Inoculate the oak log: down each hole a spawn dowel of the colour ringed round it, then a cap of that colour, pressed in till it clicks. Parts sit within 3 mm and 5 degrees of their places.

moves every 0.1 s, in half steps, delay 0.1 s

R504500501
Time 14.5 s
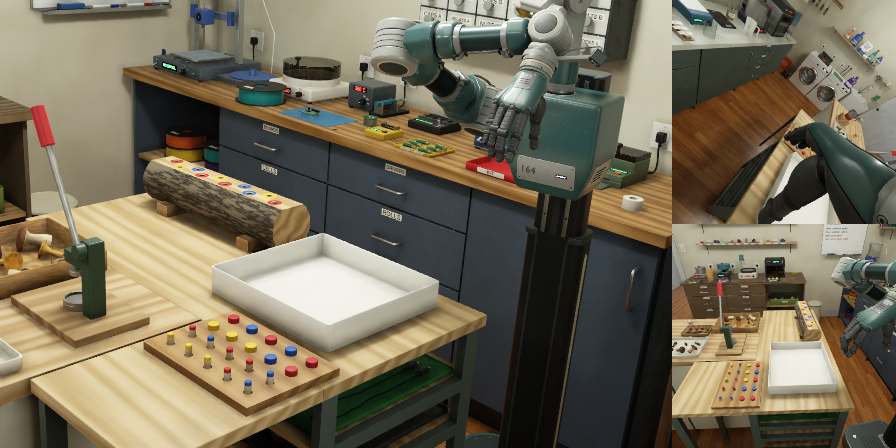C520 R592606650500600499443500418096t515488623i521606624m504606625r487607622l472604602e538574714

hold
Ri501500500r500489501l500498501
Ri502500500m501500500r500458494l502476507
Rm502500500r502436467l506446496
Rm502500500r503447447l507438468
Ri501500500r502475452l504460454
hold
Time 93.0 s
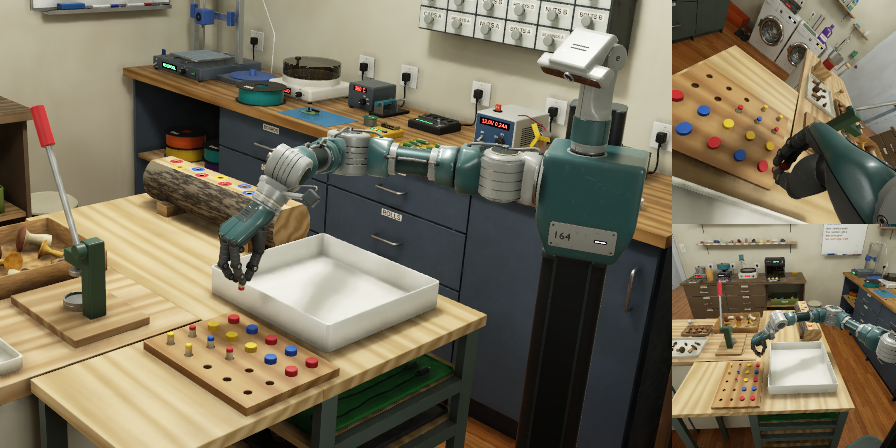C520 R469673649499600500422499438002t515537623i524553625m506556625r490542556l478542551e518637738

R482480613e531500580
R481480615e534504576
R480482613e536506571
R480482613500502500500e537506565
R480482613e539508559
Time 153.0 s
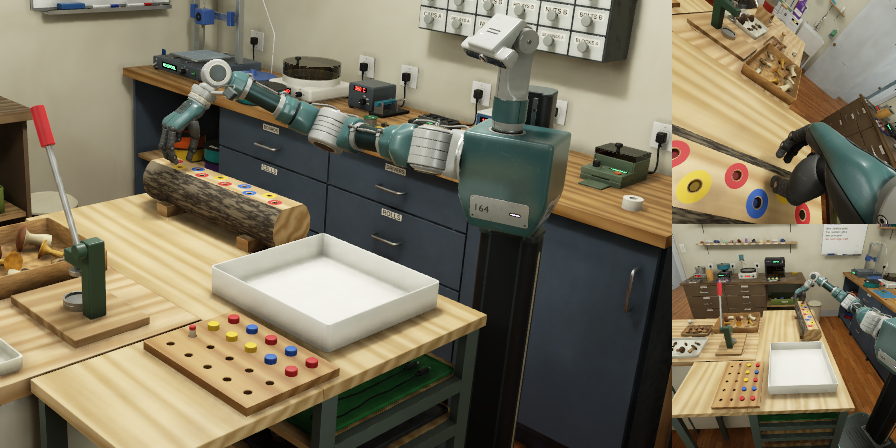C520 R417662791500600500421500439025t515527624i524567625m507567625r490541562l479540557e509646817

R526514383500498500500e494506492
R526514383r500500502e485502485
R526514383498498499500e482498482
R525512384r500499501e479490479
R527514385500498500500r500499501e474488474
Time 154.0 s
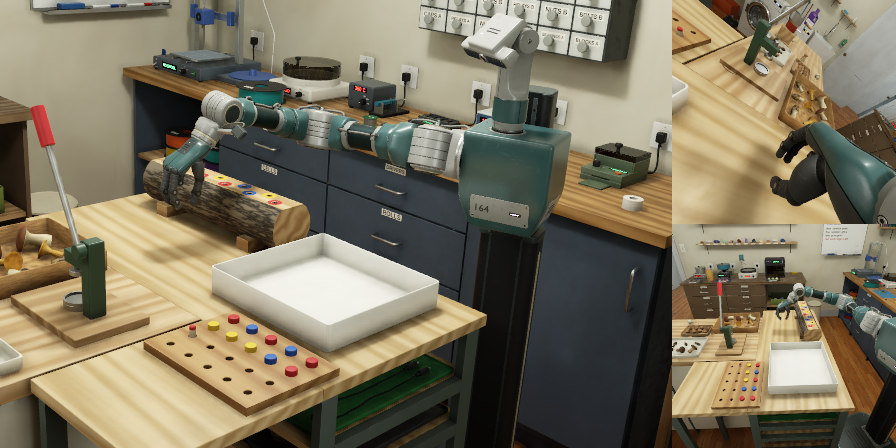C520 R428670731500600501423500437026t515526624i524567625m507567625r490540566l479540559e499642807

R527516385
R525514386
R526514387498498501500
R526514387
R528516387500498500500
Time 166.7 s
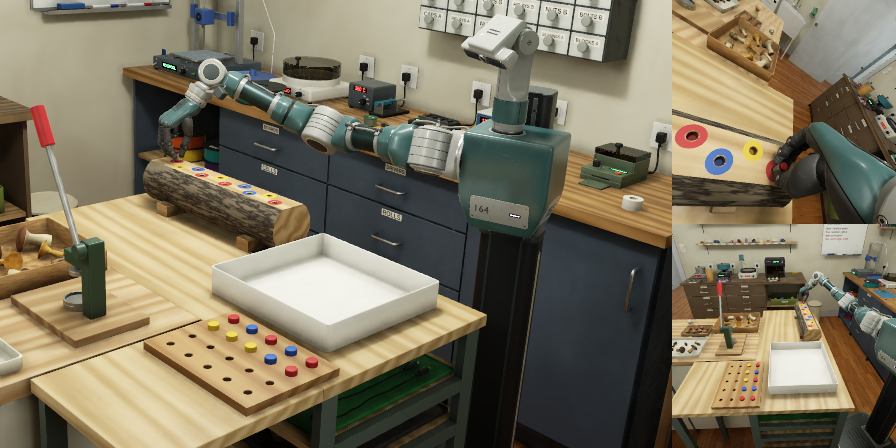C520 R409666815500600500412500453005t515535625i524555625m507555626r490541561l479540556e505644813

Rr499501498l500500498
Rt501509497i499497499m499496498
R501498502t500507498r500501497
R499496504l501501498
R503496497
R508494488m500497499
R506494493
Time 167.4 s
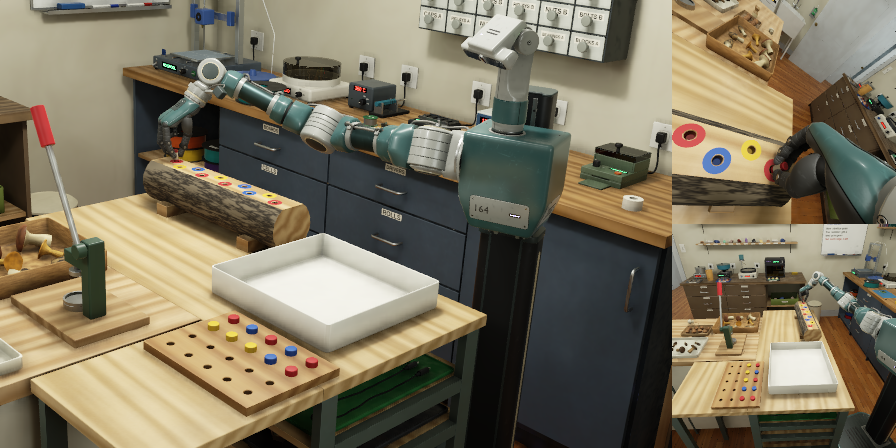C520 R409665815500600500412500453003t515536624i523555625m506555625r490542558l479541553e504644812

R501496502
R500498500
R504498495
hold
R504496499
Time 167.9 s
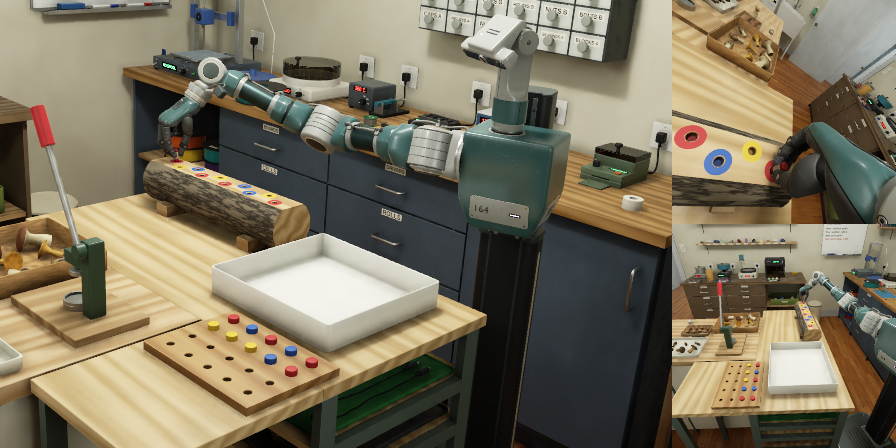C520 R409665815500600500412500452003t515536624i523555625m506555625r490542558l479541553e504644813

hold
hold
hold
R505500497507500506500
R506502495511500512500
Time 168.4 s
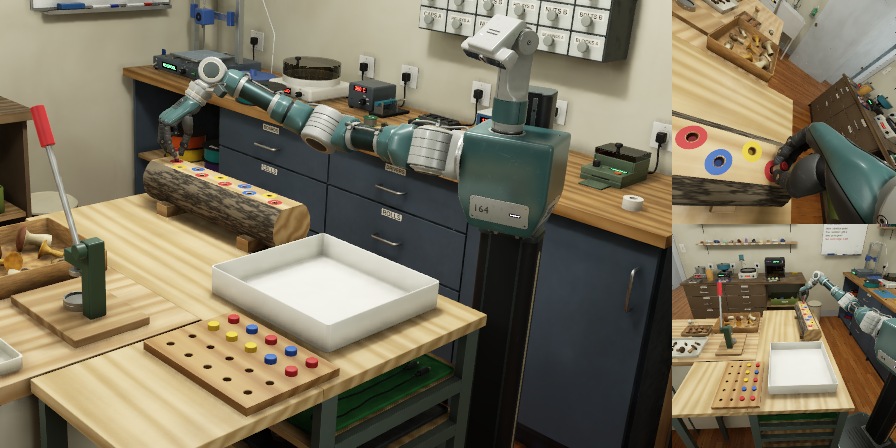C520 R409664815500600500412500453003t515536624i523555625m506555625r490542558l479541553e504644813

R506506495
R505512497503500505500
hold
R502504499
hold
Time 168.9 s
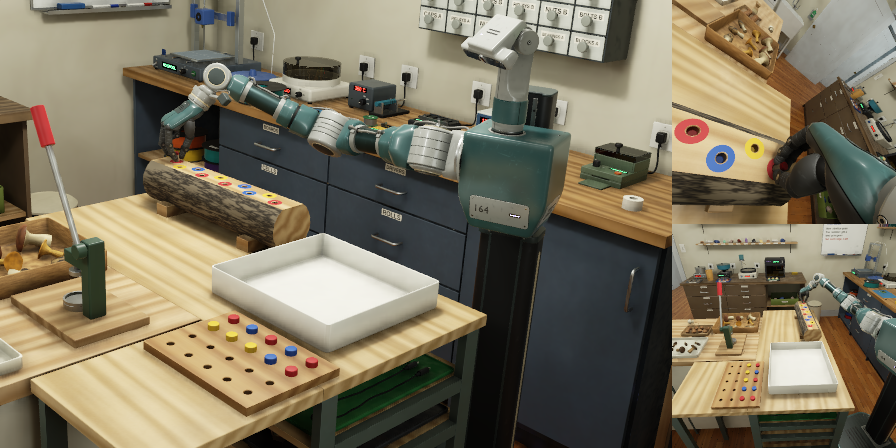C520 R410667815494600505412498453003t515536624i523555625m506555625r490542558l479541553e508647816

hold
Rt500504499m500498499r500500499
R502500499t500501500i500499500m500499500r500500499
Rt500499500i500501500m500501500r500500501
Rt500499500i500502500m500502500r500500501
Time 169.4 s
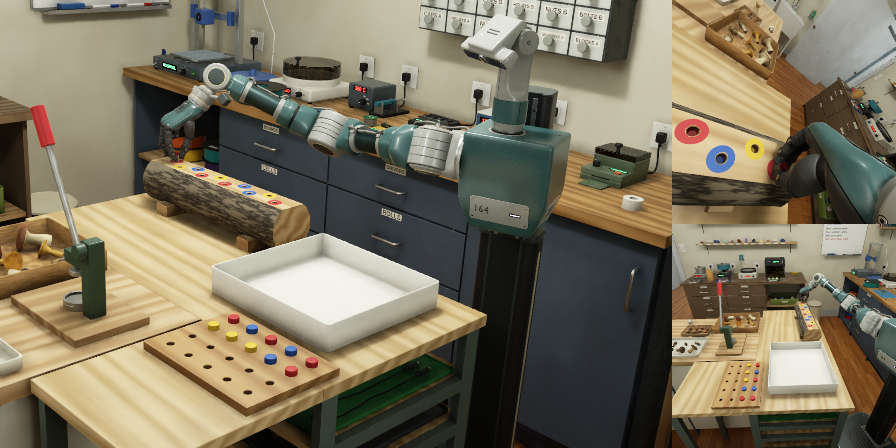C520 R410667815494600505412498453005t515536625i524555625m506555626r490542558l479541552e508647816

R503496497t500498500i500502500m500502500
R503492497t500498500i500503500m500503500
R501480496t500495500i500506500m500507500r500500501l500499501
R503470490t500498500i500503500m500503500r500500502l500500503
R513474462500496500500t500494500i500507500m500507500r500501503l500499503
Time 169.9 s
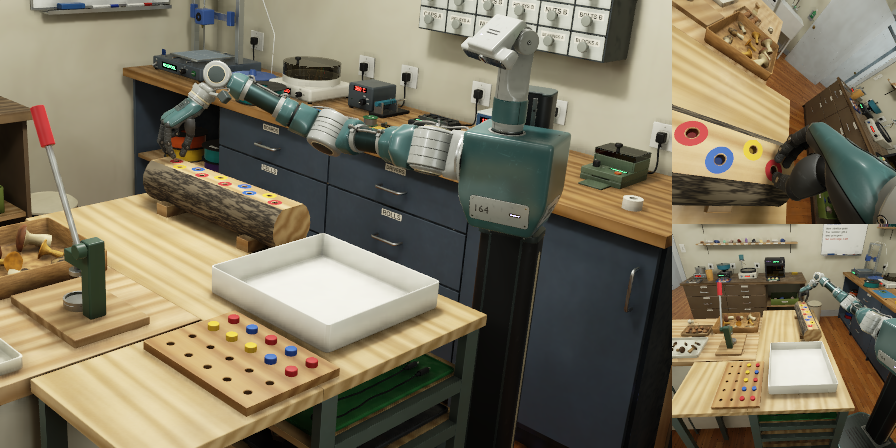C520 R410664815494600505412497453014t515532625i523560625m506561626r490542559l479541553e508647816

R526486433501494498500t500490500i500510500m500510500r500501503l500499503
R535496408501494498500t500492500r500500502
R537498394498494499500r500500502l500500502
R538500390498494499500l500500502
R538500390499494498500t500499500r500500502e502510499
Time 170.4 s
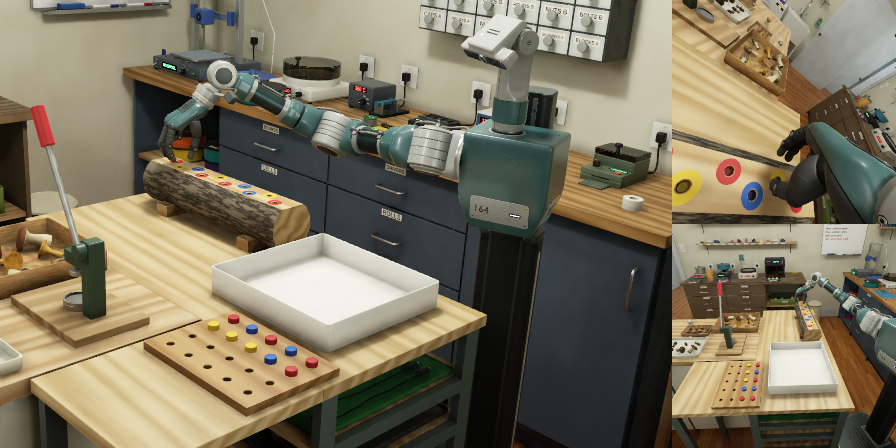C520 R416662795494600505414498448033t515523625i524571625m506571626r490542563l478540557e511648818

R540502391499492498500r500499501e495506494
R538502390499492498500l501500501e492504491
R537504392498494499500r500499501e488498490
R537504392498494499500e485496487
R540504391499494498500r500499501l500499501e482492484
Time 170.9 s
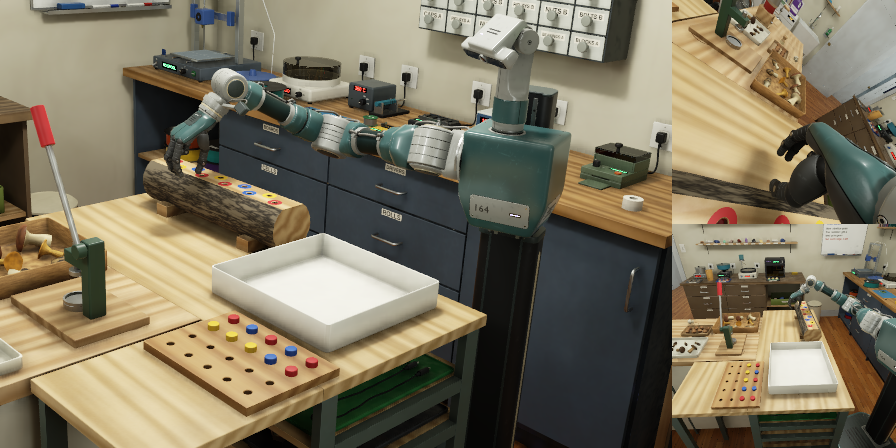C520 R425662767495600504417498444034t515522625i524571625m506572626r490541565l479540559e510650818

R538504390499492498500r500499501e477492479
R537506392498492499500
R537506392498494499500
R539508393501494498500
R539508393500494500500
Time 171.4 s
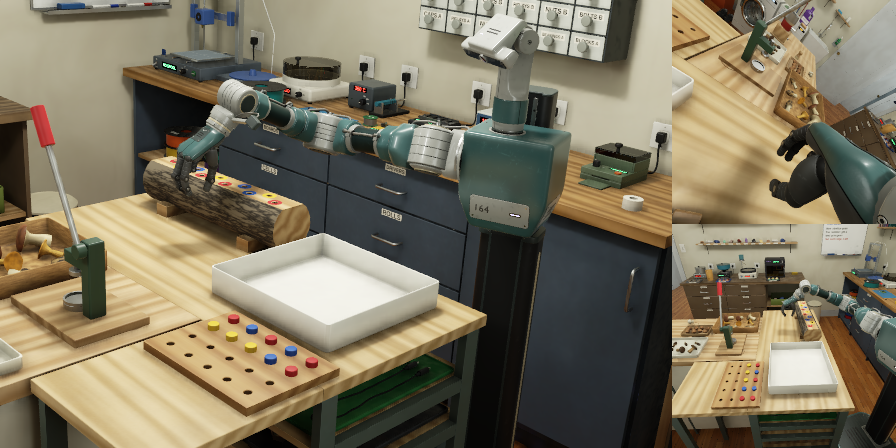C520 R434664739497600503421499439034t515522625i524571625m506572626r490540566l479539560e504647812

R537508392498492499500
R537508392498492499500
R539510393499494498500
R539510393498494499500
R539512395498494499500
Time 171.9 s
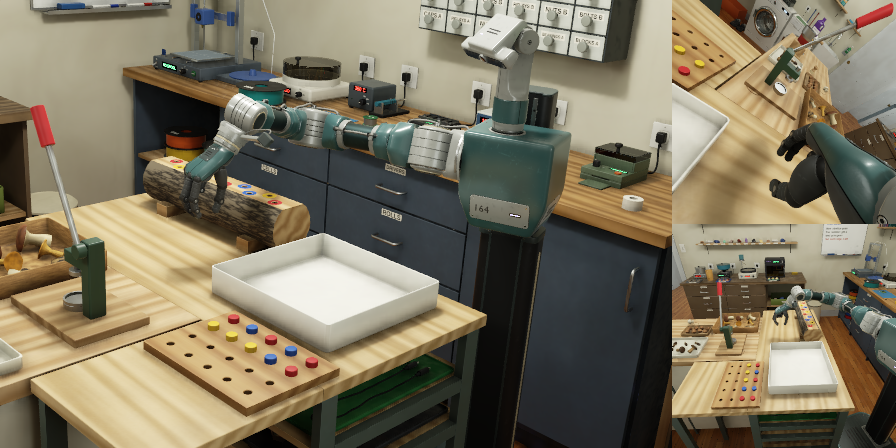C520 R444666711498600503425500434034t515522625i524571625m506572626r490540566l478539560e495640801

R539514395498492499500
R539514395
R539514395500494500500
R539516395498492499500
R538518397498492499500e480476417
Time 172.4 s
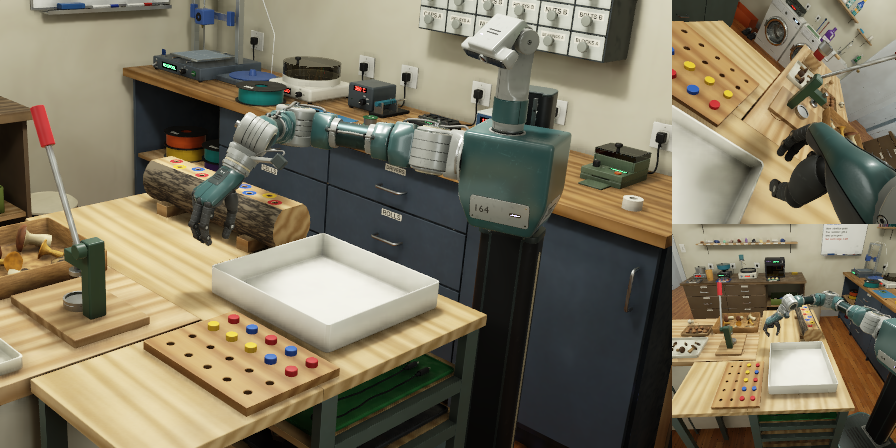C520 R453670684498600502429500430034t515522625i524571625m506572626r490540566l478539560e486635783

R538522397498494499500e483476414
R538522397498494499500e487484409
R540530399498494499500e491494408
R537534402498494499500
R534540410498492499500
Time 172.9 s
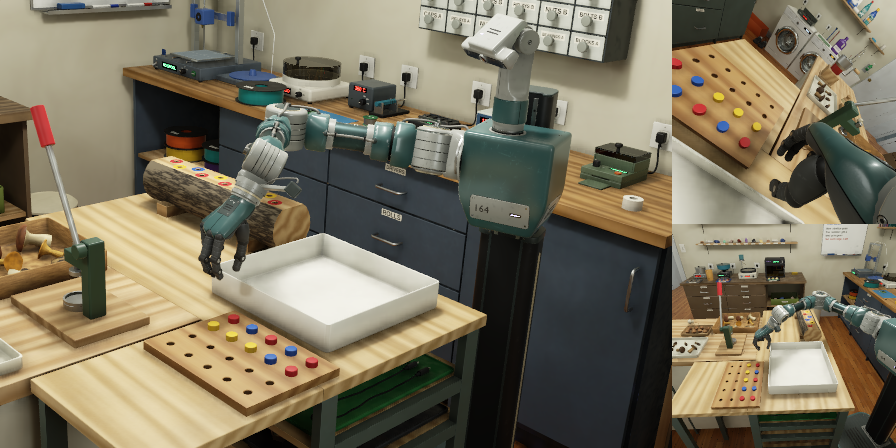C520 R461677657499600501433500426034t515522625i524571625m506572626r490540566l478539560e482630760

R529544423498492499500
R521544450498494499500
R512538472498494499500
R507522492
hold
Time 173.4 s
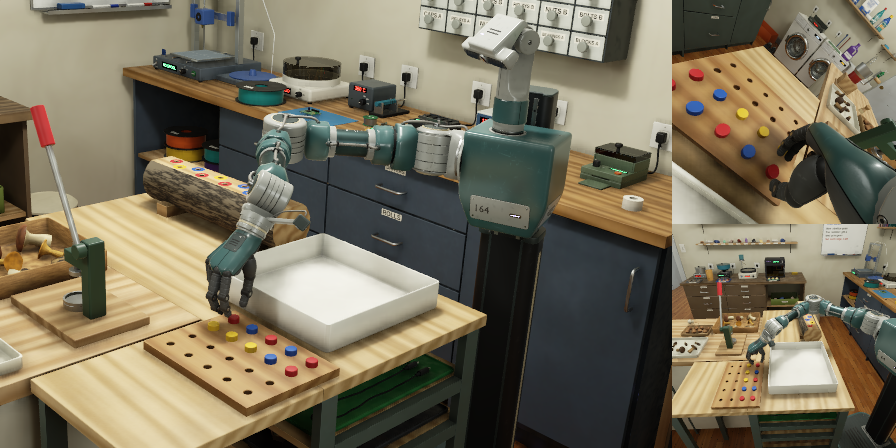C520 R466688642500600501438501422034t515522625i524571625m506572626r490540566l479539560e482633744

hold
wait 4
R503496503
hold
hold
hold
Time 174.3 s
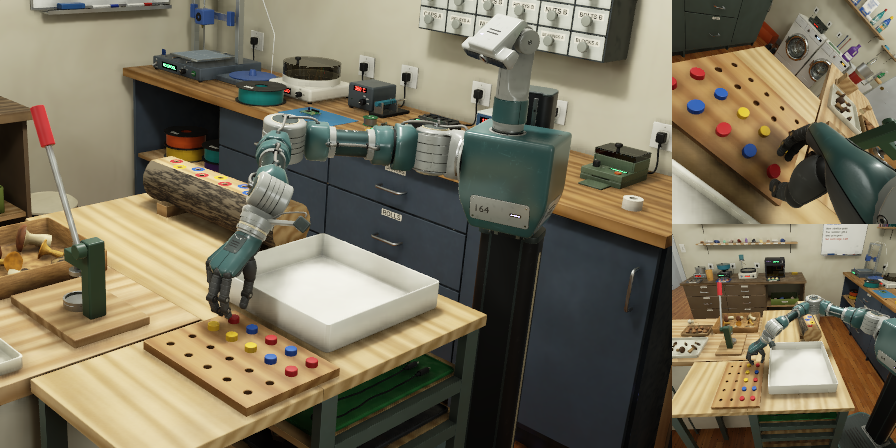C520 R466688642500600500438500422034t515522625i524571625m506572626r490540566l479539560e482633745

R504508501t500502500i500498500m501497500
R506518502t501505499i500499500m500497499l500500499
R505524504t500503500i500499500m500497500l501500500
R503520503t500507500i500494500m500494500
R504510501t500503500i500490500m500495500
